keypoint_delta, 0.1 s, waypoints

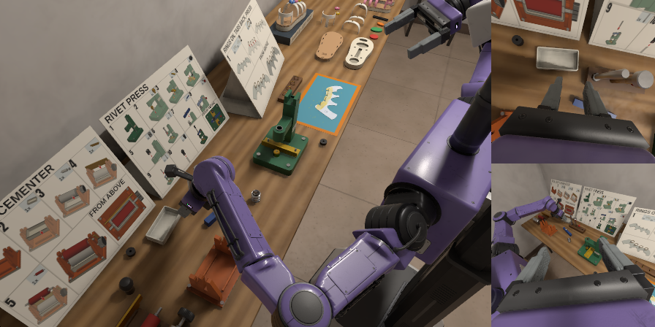R 378 444 792, -85 46 -24, -30 -6 95, 94. L -151 794 545, -41 89 22, 46 -1 89, 41. Base. Camera 1649, 0 75 66, 100 0 0

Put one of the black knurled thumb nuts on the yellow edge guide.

R500500500 L469505472489494504490494504 B500500500
